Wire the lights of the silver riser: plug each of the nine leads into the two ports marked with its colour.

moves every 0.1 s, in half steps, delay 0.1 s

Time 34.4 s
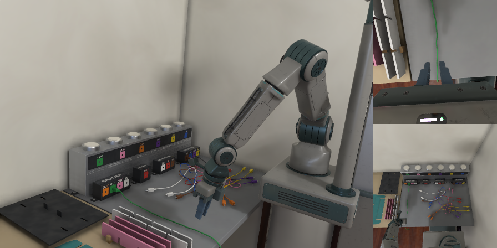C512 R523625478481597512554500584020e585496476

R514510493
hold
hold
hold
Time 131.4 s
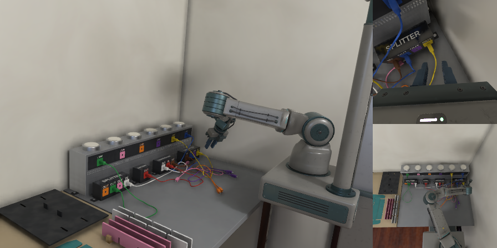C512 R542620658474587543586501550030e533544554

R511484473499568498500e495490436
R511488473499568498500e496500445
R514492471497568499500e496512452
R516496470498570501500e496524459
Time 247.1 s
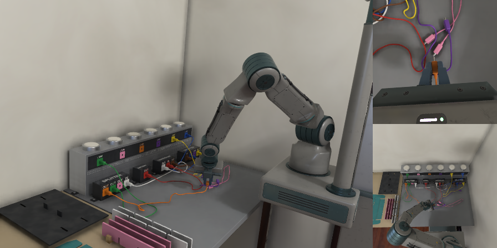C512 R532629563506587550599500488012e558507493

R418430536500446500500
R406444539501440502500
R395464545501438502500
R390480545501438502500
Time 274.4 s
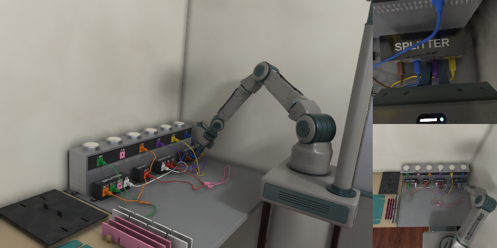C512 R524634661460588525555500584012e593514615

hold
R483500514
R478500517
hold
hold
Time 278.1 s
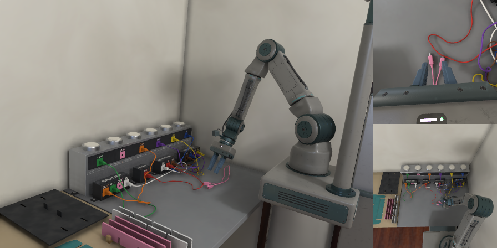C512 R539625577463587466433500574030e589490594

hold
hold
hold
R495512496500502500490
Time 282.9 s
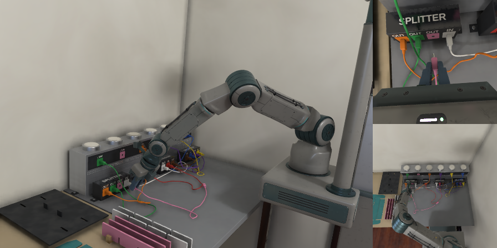C512 R458630534458587527555500584012e546521498

hold
R491504508
R480510516501500502500
R468516524502500503500
R460516527
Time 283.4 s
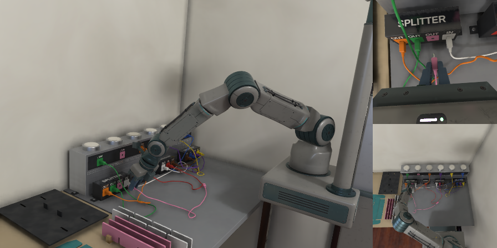C512 R457631536458586527555500584012e545523500

R462510526501500502500
R469504521
R477500516
R478498515
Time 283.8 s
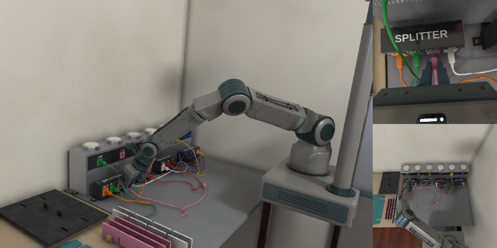C512 R449634541457586528555500583012e541530504

R478498515
R478498515
R478498515
R481498515
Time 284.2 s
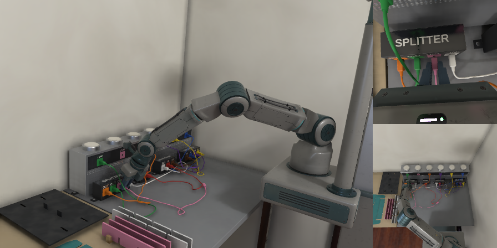C512 R448634542459587528555500583012e540531505

hold
hold
R494498506
R503498501
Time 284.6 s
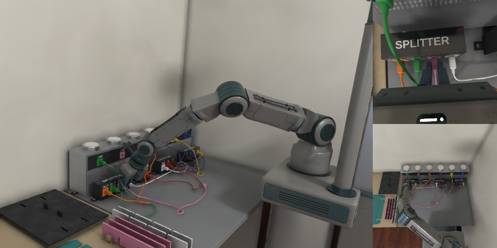C512 R447634542458587527555500584012e539531506

R504498499
R504498502502502503518
R504498502
hold
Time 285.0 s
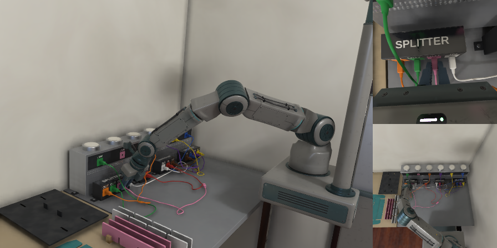C512 R447634542457586528555500584014e540531506

R501498494
hold
R504490495
R511478495
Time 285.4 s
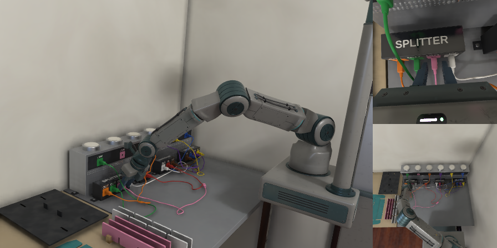C512 R447634542457585529555500583030e540531504

R529460493500502500500
R548446492500506500500
R572438495499512498500
R591438506499520498500
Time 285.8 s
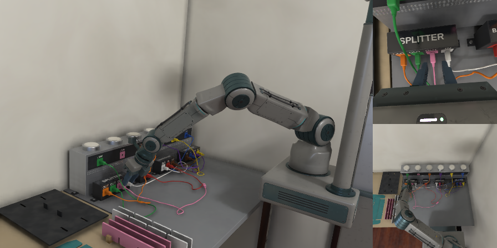C512 R453626540457585529557500582030e545522501

R602442525499526498500
R603450541499532498500
R604462553501536497500
R605476559501538497500
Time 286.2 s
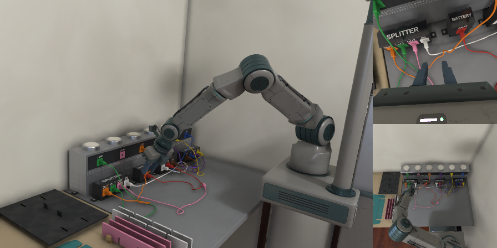C512 R473614544463586535570501571030e556507495

R610488559499540498500
R612498559499540498500
R615510552501538497500
R615520545502536499500
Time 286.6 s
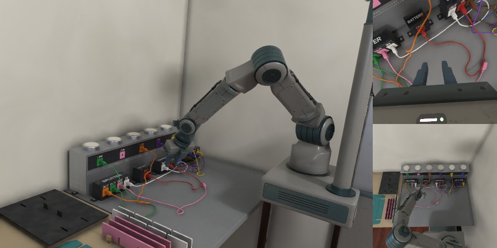C512 R496611556475586544587501550030e564501491

R610532541500534500500
R603542539499532498500
R591550535499528498500
R575552529500522500500
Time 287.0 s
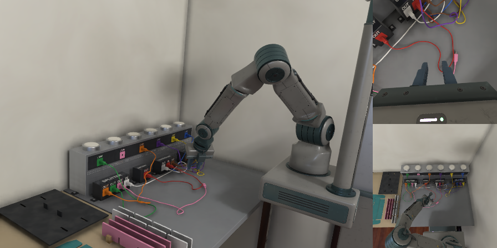C512 R519617565486587548596500527030e565501491

R552542520500516500500
R532528512499510498500
R515514504
R506504501500502500500
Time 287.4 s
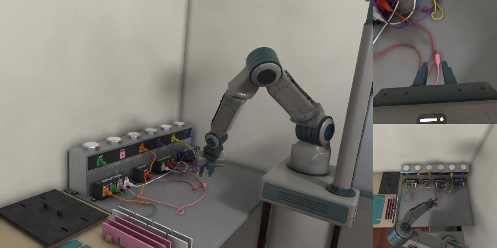C512 R531625569493587549599500515030e560503495

hold
hold
R501510497500502500495
R501522494500502500484
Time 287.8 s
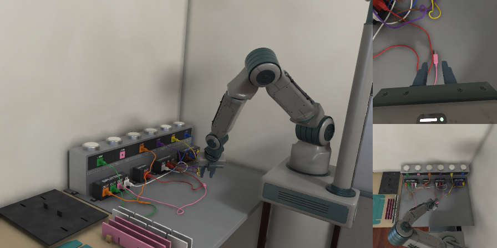C512 R532626570493587549599500514030e559503495

R502536489500504500500
R502546489500504500500
R502544492500504500500
R501538497
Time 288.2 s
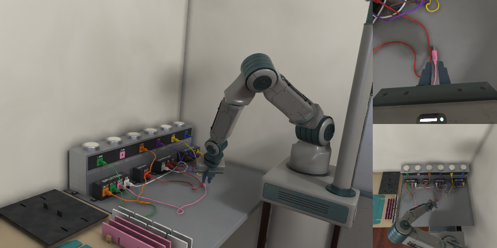C512 R532633568494587550599500511014e556509494

R501526502
R499516503500500500508
R498508501
hold
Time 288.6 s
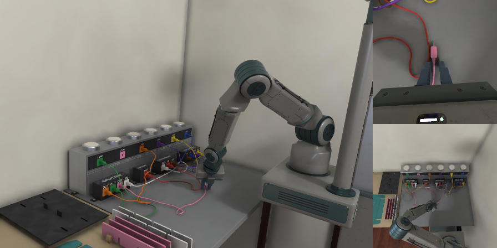C512 R532639568495587550599500510022e552513495

R501500504
R501500512
R499500520
R497500524
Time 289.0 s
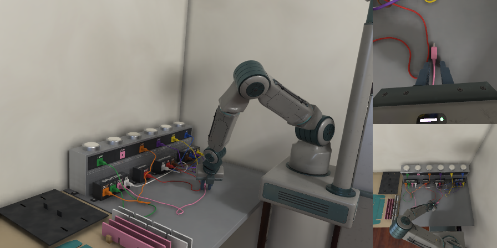C512 R532639569495587550599500510022e552514496

R498500526
R498502523
R498504516
R498504508
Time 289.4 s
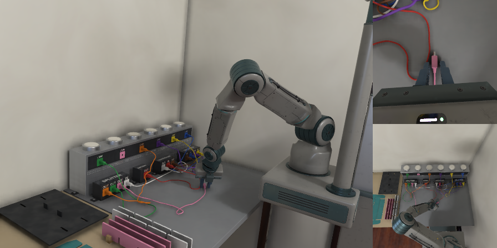C512 R532640574495587550599500510022e549513502

hold
hold
R499502503500500500478
hold
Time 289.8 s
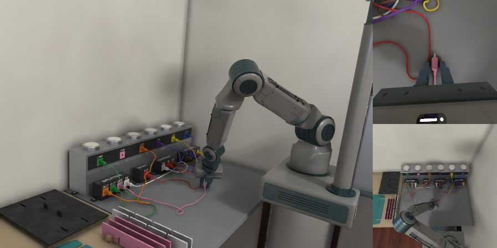C512 R532640574495587550599500510022e549513503

R498500504
hold
R498492501
R500478500
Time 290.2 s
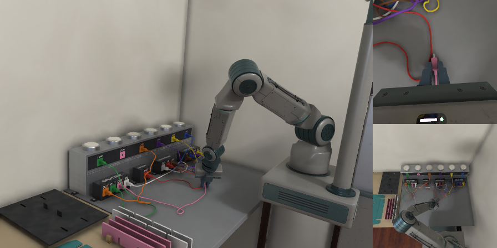C512 R531640575495587550599500510012e548513503

R502468499
R502466499
R500472500
hold
